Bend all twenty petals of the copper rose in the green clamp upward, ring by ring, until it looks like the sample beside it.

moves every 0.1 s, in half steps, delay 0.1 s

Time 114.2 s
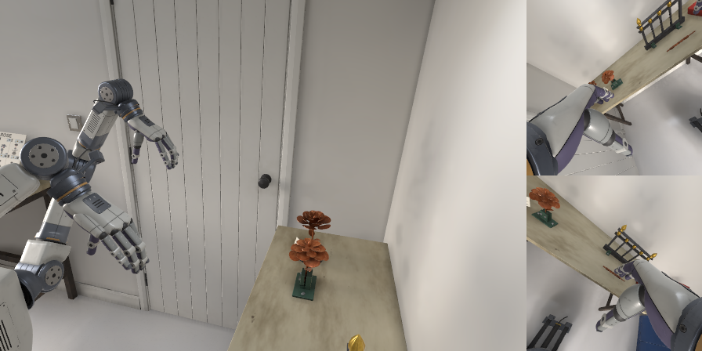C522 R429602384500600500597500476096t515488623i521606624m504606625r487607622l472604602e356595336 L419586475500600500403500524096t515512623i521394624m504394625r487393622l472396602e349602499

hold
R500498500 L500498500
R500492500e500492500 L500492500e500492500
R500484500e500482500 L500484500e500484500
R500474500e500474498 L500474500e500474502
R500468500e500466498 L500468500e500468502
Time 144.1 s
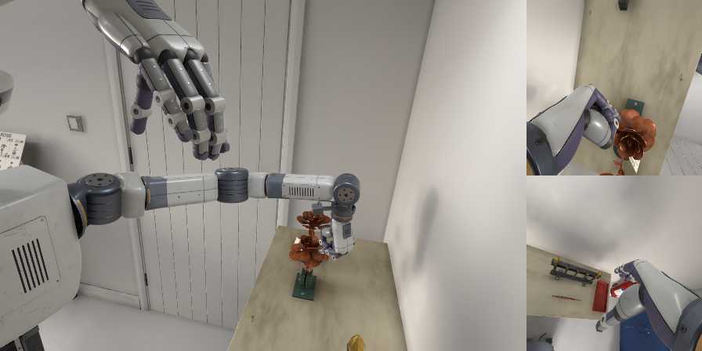C522 R475524335500600500586500449096t515488623i521606624m504606625r487607622l472604602e392517311 L548643453464577552456436563000t521456580i518455624m506456574r490460566l478461560e479596463

L467528492505504505500e483502526
R500500500 L441554494509508507500
L431568509504510503500
L439562526498512498500
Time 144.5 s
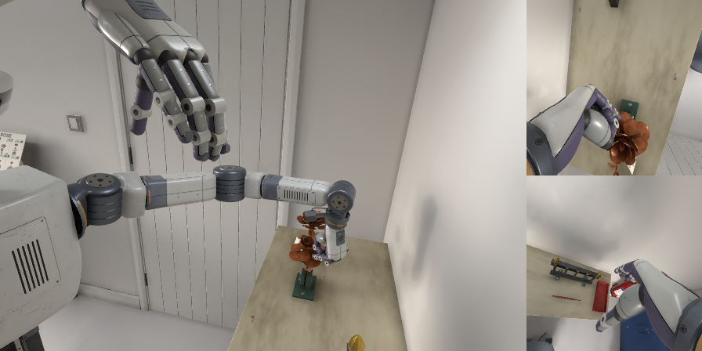C522 R476524335500600500586500449096t515488623i521606624m504606625r487607622l472604602e392517311 L542649451463574556460433562000t521456580i518453624m506456574r490460566l478461560e476597468

L468540530493512495500
L495514525491512495500
L504486514492512497500
L501466506494510499500
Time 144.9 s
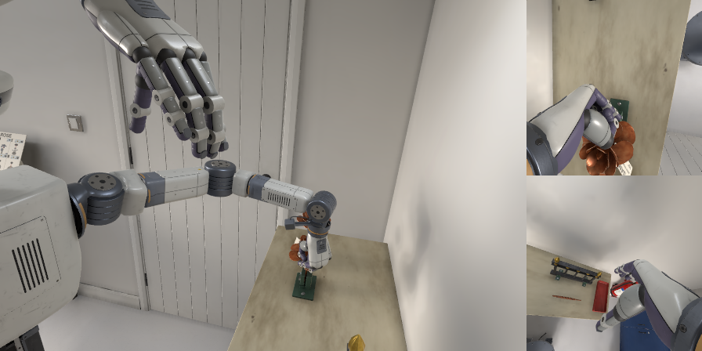C522 R475524335500600500586500449096t515488623i521606624m504606625r487607622l472604602e392517311 L534657457470577557464436568000t521456580i518453624m506456574r490460566l478461560e468598477

L501456506496508499500i500501500
L503458510
L505472505500498500500
L506484499502494500500i500502499
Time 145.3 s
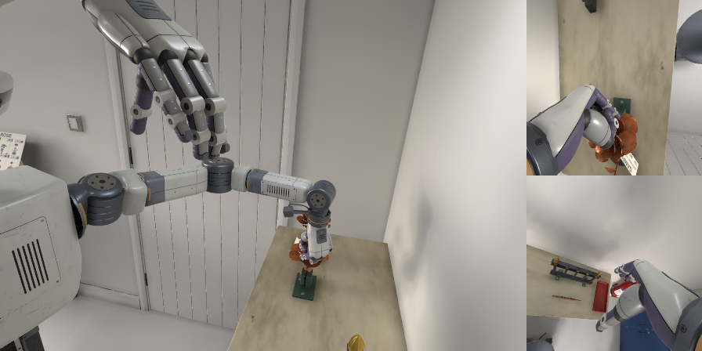C522 R475524335500600500586500449096t515488623i521606624m504606625r487607622l472604602e392517311 L535650458475579556467439572000t521456580i517451625m506456574r490460566l478461560e467596479

L505490495502490502500i500502499
L507494491502484502500
L517508476500480500500
L531522464497478496500i499499500
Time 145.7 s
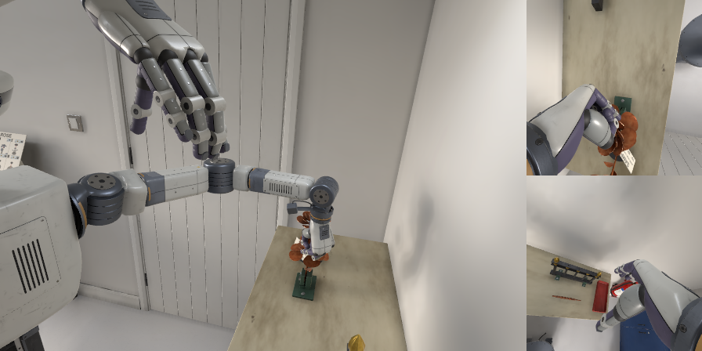C522 R476524335500600500586500449096t515488623i521606624m504606625r487607622l472604602e392517311 L536648457470578555463437568000t521456580i518454624m506456574r490460566l478461560e469596477

L555536473489476491500
L574544494482474488500i500498501
L571534519484472486500
L553520533489468489500
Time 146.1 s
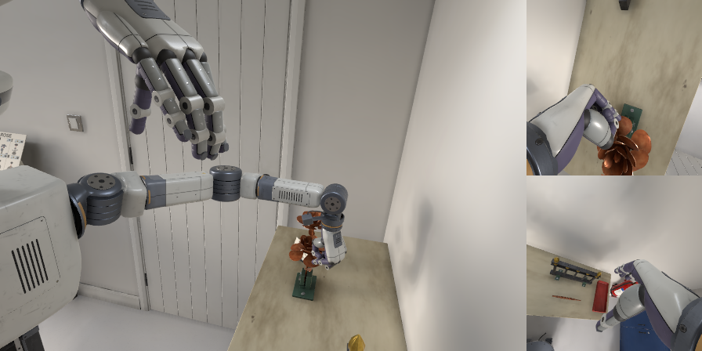C522 R475524335500600500586500449096t515488623i521606624m504606625r487607622l472604602e392517311 L546654452465583543448444565000t521456580i518455624m506456574r490460566l478461560e475600469

L523510535497466496500i500498501
L499504526504464501500
L492484517507464505500
L493466511505462505500
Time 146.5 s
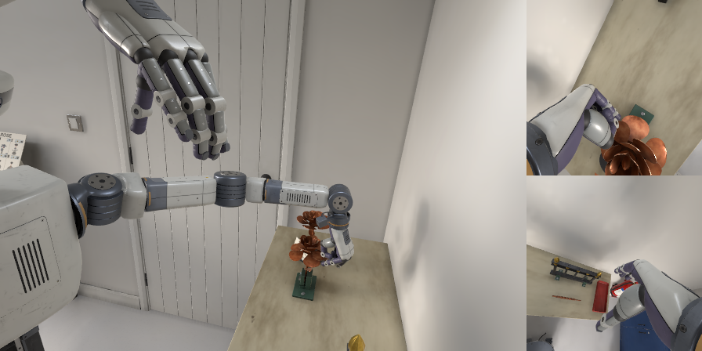C522 R475524335500600500586500449096t515488623i521606624m504606625r487607622l472604602e392517311 L552657458458586531432448552000t521456580i518453624m506456574r490460566l478461560e477601465

L495458509503462504500
L493462511502462502500i500502499e496476513
L495472511500462502500i500503499e493482509
L499480506500462500500
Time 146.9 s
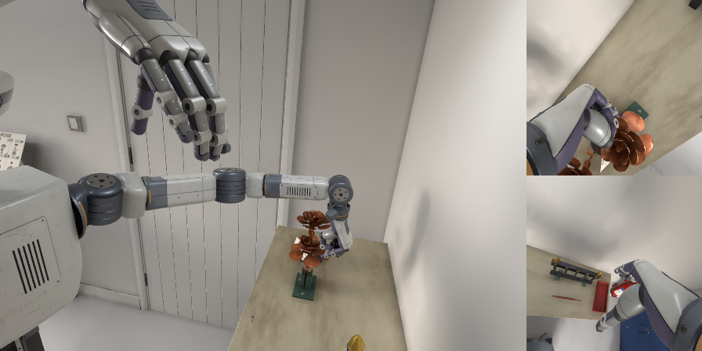C522 R476524335500600500586500449096t515488623i521606624m504606625r487607622l472604602e392517311 L551650459449584520422445530000t521456580i518451625m506456574r490460566l478461560e477597467

L503488504500462498500i499501500
L508494503499464496500
L527508508499466492500
L545522516500466486500
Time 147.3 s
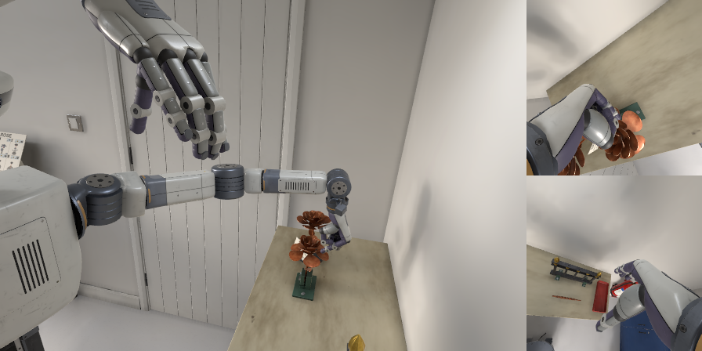C522 R475524335500600500586500449096t515488623i521606624m504606625r487607622l472604602e392518311 L551647460446584505416446507000t521456580i517453624m506456574r490460566l478461560e476596468

L544536543502466482500i500499500
L529544569502466484500
L506536578501464490500
L488520564500462498500
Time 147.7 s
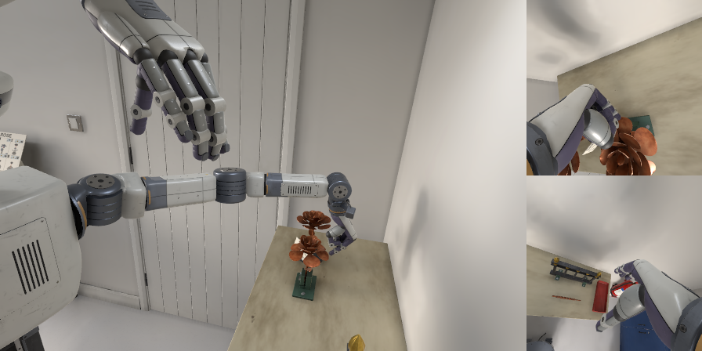C522 R476524335500600500586500449096t515488623i521606624m504606625r487607622l472604602e392518311 L560654468456589493412455485000t521456580i517453624m506456574r490460566l478461560e477598466

L478510535499464504500
L477504509497464508500
L483486496497464508500
L489468495497462508500
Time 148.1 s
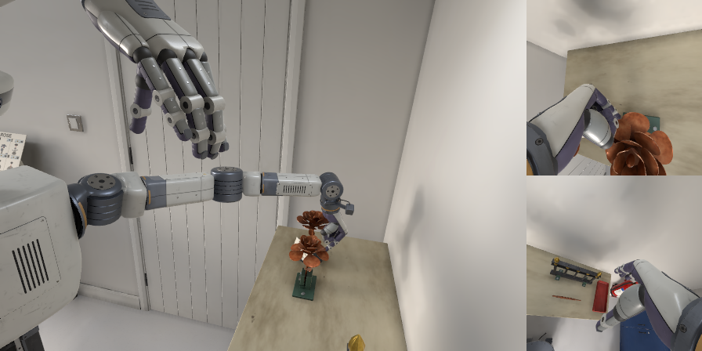C522 R475524335500600500586500449096t515488623i521606624m504606625r487607622l472604602e392518311 L556657476458589480420454463000t521456580i517452624m506456574r490460566l478461560e475599469

L490460497497462506500i499497501
L488462498497462504500i500499501
L488472500498462502500i500501500
L494480501498464502500
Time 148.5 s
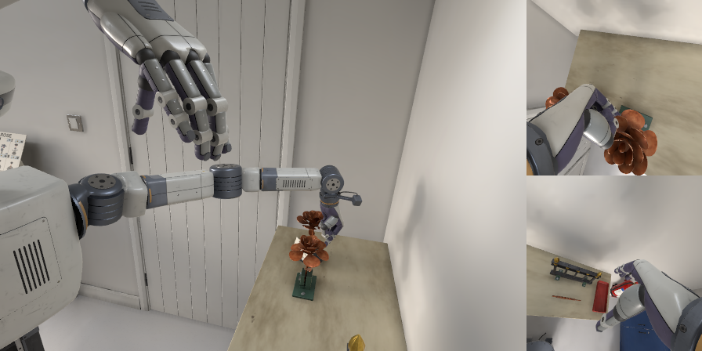C522 R476524335500600500586500449096t515488623i521606624m504606625r487607622l472604602e392518311 L554650475462586466435449443000t521456580i516445627m506456574r490460566l478461560e473597471

L499488504500464500500i501507498
L501492508502464500500i501508498
L508488517506464497500i501508498
L513482524509464495500i501508497e503488496
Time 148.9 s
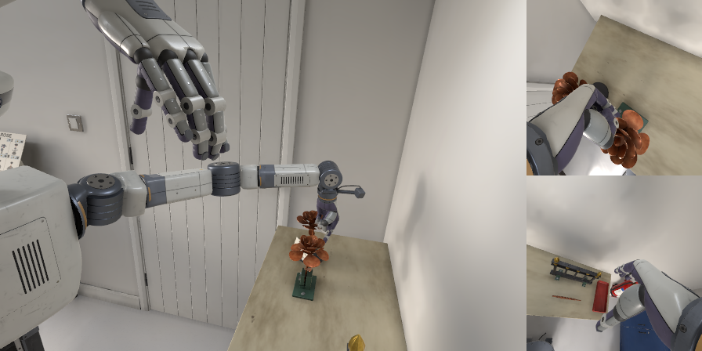C522 R476524335500600500586500449096t515488623i521606624m504606625r487607622l472604602e392518311 L554647476472586457453449428000t521456580i517448626m506456574r490460566l478461560e472596473

L496480529508464497500i501505498e489488511
L472482532502462500500i500499500e470488534
L458486532500462500500i499497501
L457488528502462500500
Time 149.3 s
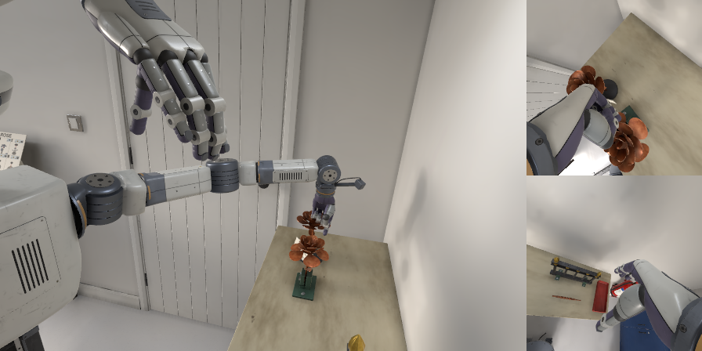C522 R476524335500600500586500449096t515488623i521606624m504606625r487607622l472604602e392517311 L553644481486588455474453416000t521456580i518456623m506456574r490460566l478461560e470594476

L456492520502462500500i500498501
L455500514502462500500
L453512508502462500500i500501500
L452526506502462502500i499500500
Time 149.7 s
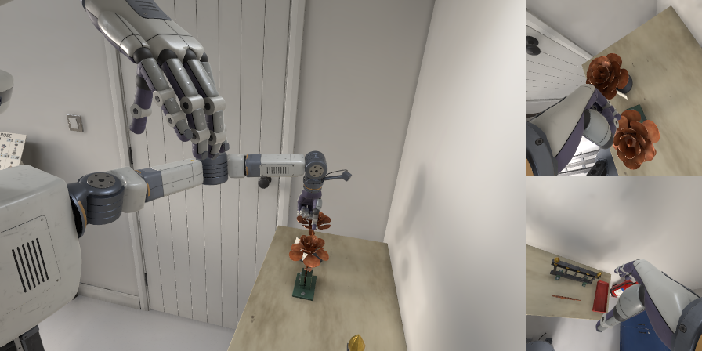C522 R475524335500600500586500449096t515488623i521606624m504606625r487607622l472604602e392517311 L545642486499589455498455411000t521456580i517452625m506456574r490460566l478461560e461592485

L467538506502462502500i499500500
L485548508504462501500i500499500
L497548504504462501500
L502544500502462502500
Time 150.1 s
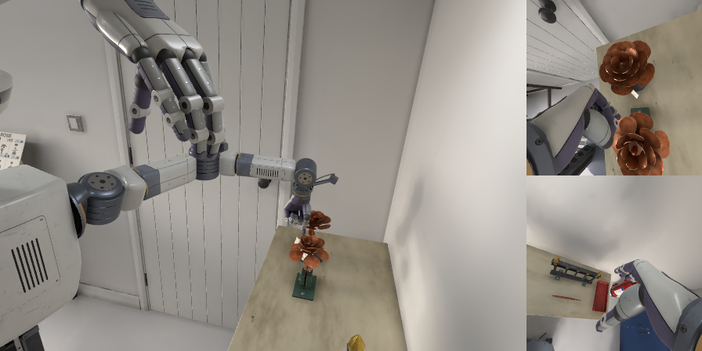C522 R475524335500600500586500449096t515488623i521606624m504606625r487607622l472604602e392517311 L538649487511590458523457413000t521456580i517452624m506456574r490460566l478461560e455590489

L505532495498462500500i500498501
L507522493496466499500i500498501
L503510496498478498500
L502502498
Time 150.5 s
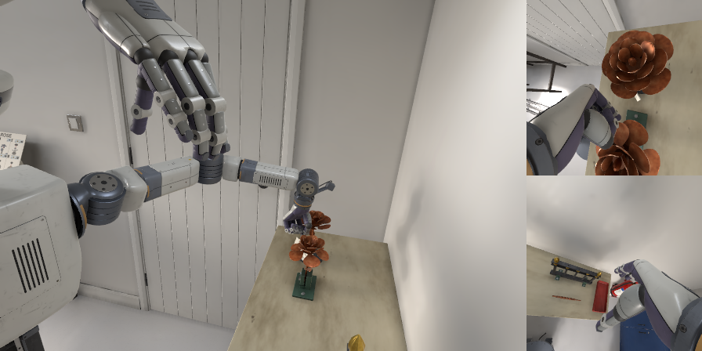C522 R476524335500600500586500449096t515488623i521606624m504606625r487607622l472604602e392517311 L539657487522590463546457422000t521456580i518453624m506456574r490460566l478461560e458592487

hold
hold
L501502490496490497500
L499502480491478493500
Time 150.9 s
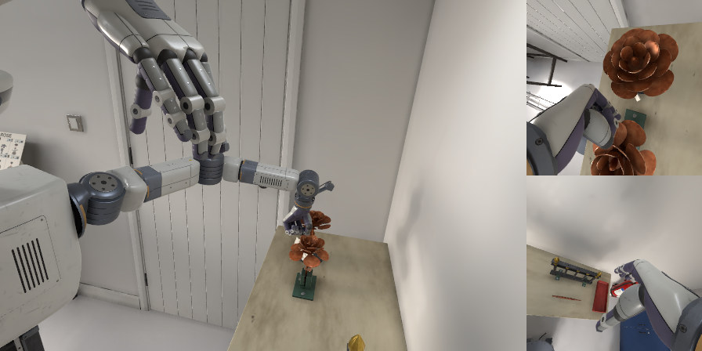C522 R475524335500600500586500449096t515488623i521606624m504606625r487607622l472604602e392517311 L540657487524590463548456424000t521456580i518452625m506456574r490460566l478461560e458593487

L500486484491476493500
L503466492491480493500
L503458492491484493500i500502499
L500460488491486493500i500504499
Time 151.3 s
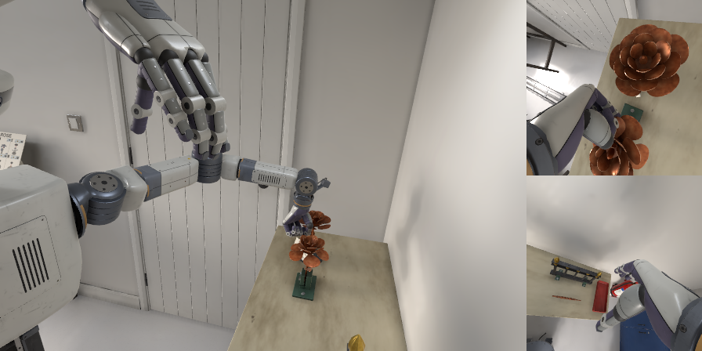C522 R476524335500600500586500449096t515488623i521606624m504606625r487607622l472604602e392517311 L540655484534586462557450435000t521456580i517449626m506456574r490460566l478461560e456591488

L498472488493490493500
L497482494495492495500i500505499
L494492501495494495500i500504499
L491496507493494495500i500504499
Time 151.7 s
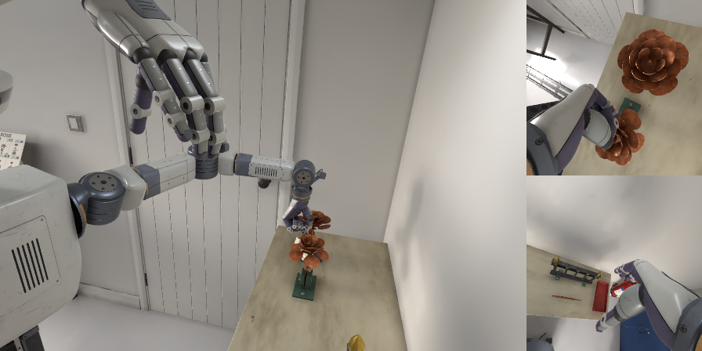C522 R475524335500600500586500449096t515488623i521606624m504606625r487607622l472604602e392517311 L540648482541583461560444443000t521456580i517450625m506456574r490460566l478461560e454589490

L472508514493496495500i500503499
L449520515
L435534495i499500500e447480529
L433542466502502502500i500498501e458482520
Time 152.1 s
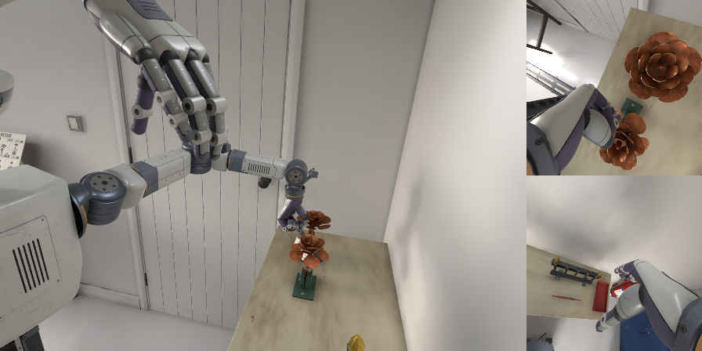C522 R476524335500600500586500449096t515488623i521606624m504606625r487607622l472604602e392517311 L535650484545580459559440447000t521456580i518454624m506456574r490460566l478461560e447585494

L455534447e481488509
L477520445e494496503
L503512461
L515506480498500500500
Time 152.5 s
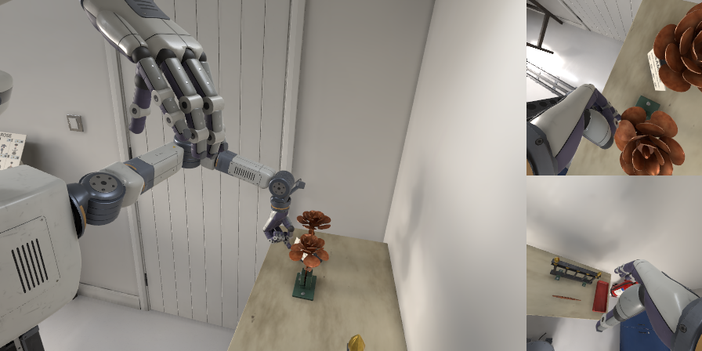C522 R475524335500600500586500449096t515488623i521606624m504606625r487607622l472604602e392517311 L525657476544580460559441445000t521456580i518453624m506456574r490460566l478461560e441583497

L513486492498500498500
L507464495
L508456497498500498500
L510460497497500496500i500503499
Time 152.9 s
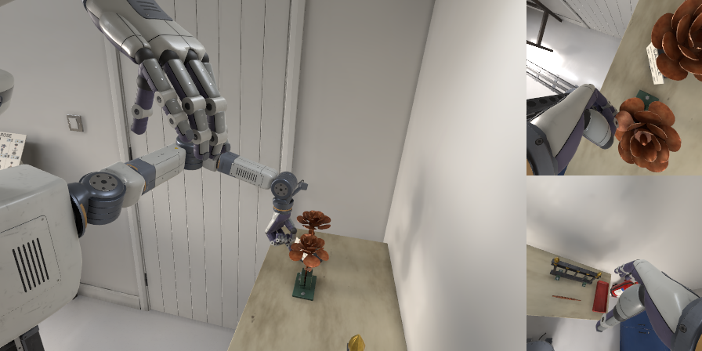C522 R476524335500600500586500449096t515488623i521606624m504606625r487607622l472604602e392517311 L527654473544580459559440446000t521456580i517449625m506456574r490460566l478461560e442584497

L510472497497500496500i500503499
L504484501497500496500i500503499
L499492506496500497500i500503499
L491492505496502497500
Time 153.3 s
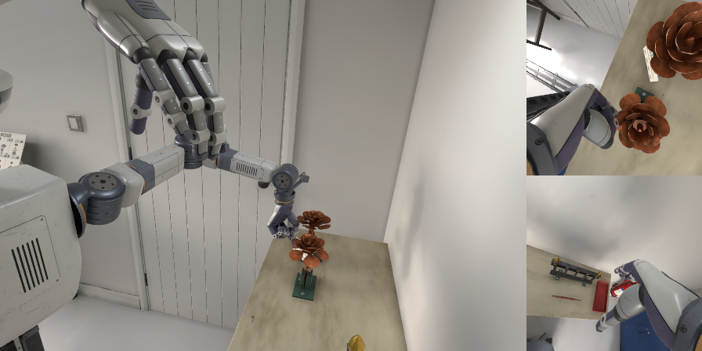C522 R476524335500600500586500449096t515488623i521606624m504606625r487607622l472604602e392517311 L529648472546578458557437447000t521456580i517451625m506456574r490460566l478461560e442583497

L470486488497502496500
L452482470497504496500i500503499
L462486473
Li500499500
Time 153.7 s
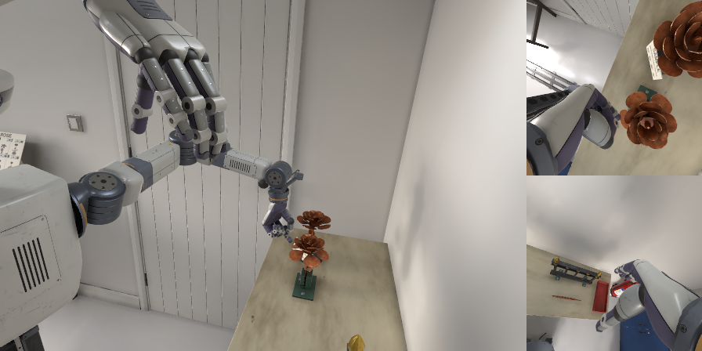C522 R476524335500600500586500449096t515488623i521606624m504606625r487607622l472604602e392517311 L523646470548576455555435448000t521456580i517453624m506456574r490460566l478461560e436581499

hold
L502504502
L503500506500502502500
L511490521505514505500i500498501
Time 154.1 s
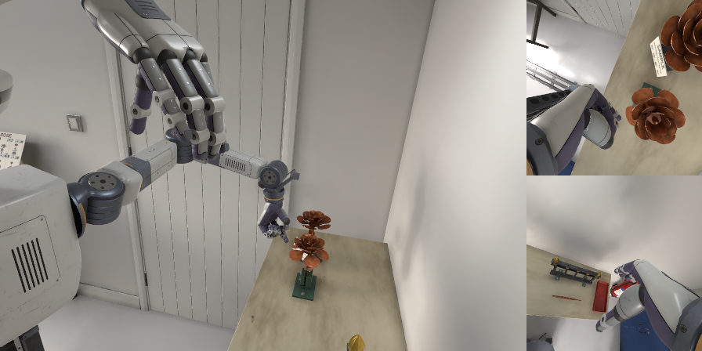C522 R476524335500600500586500449096t515488623i521606624m504606625r487607622l472604602e392517311 L521645468548575455555434448000t521456580i518455624m506456574r490460566l478461560e435580499

L521484540509526509500
L535490554511534509500
L546498558513536508500
L555498553513536508500
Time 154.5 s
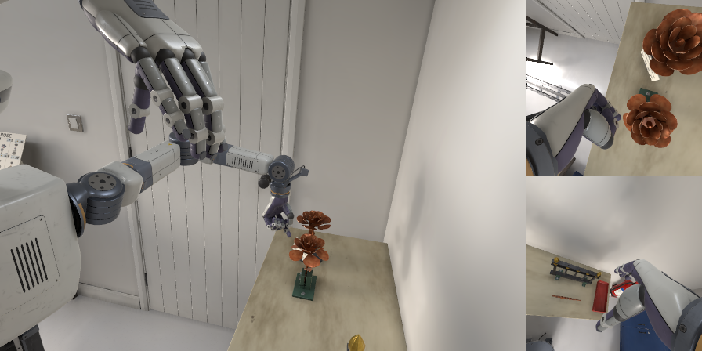C522 R475524335500600500586500449096t515488623i521606624m504606625r487607622l472604602e392517311 L525643476536580452548440436000t521456580i518453624m506456574r490460566l478461560e439582498

L560492544515534506500
L564492530517534506500
L570496513517534506500
L574498496513534504500
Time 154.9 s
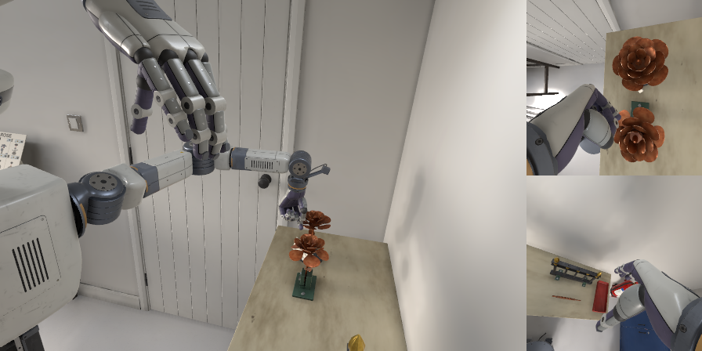C522 R475524335500600500586500449096t515488623i521606624m504606625r487607622l472604602e392517311 L536642485519586453533450420000t521456580i518453624m506456574r490460566l478461560e452588491

L572500482510534501500
L567500469506536499500
L559502456502536498500
L547510445497534496500
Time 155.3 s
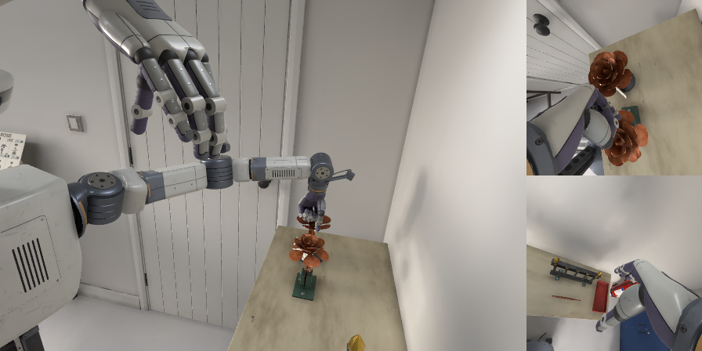C522 R476524335500600500586500449096t515488623i521606624m504606625r487607622l472604602e392517311 L550642483505589456512455411000t521456580i518453624m506456574r490460566l478461560e468594478

L537522443494532499500
L527524460494530499500
L520520481496530499500
L510514501498530500500
